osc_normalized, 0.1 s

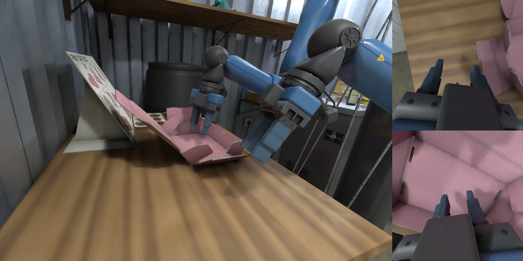R 515 -116 879, 18 7 -98, 74 -66 9, 35. L 467 150 931, 51 2 -86, -19 -97 -14, 55. Base. Camera 645 437 1068, -20 -92 -32, -98 19 7

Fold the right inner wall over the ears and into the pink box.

[0.013, -0.033, -0.014, 0.033, -0.041, -0.213, 0.25, -0.004, 0.004, 0.020, 0.073, 0.052, -0.180, -0.87, 0.000, 0.000, 0.000]
